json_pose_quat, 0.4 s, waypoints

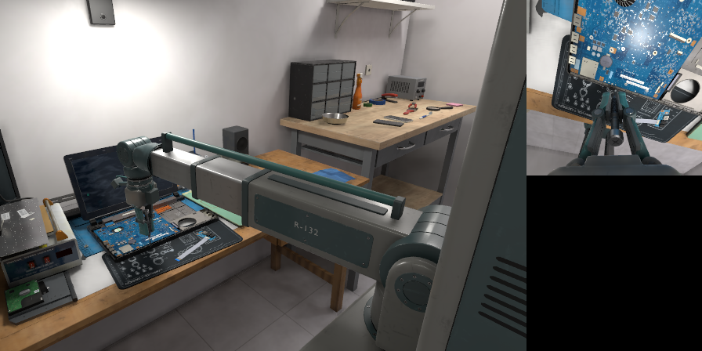R 747 133 73, 0 0 -100, 37 -93 0, 10. Base. Camera -76 458 576, 67 -63 -38, -68 -73 1
{"arm": {"position": [0.747, 0.133, 0.073], "rotation": [0.000, -0.982, -0.190, -0.001], "gripper": 0.010}, "base": [0.000, 0.000, 0.000]}

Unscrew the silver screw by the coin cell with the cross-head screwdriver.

{"arm": {"position": [0.753, 0.135, 0.089], "rotation": [0.000, -0.981, -0.194, -0.001], "gripper": 0.000}}
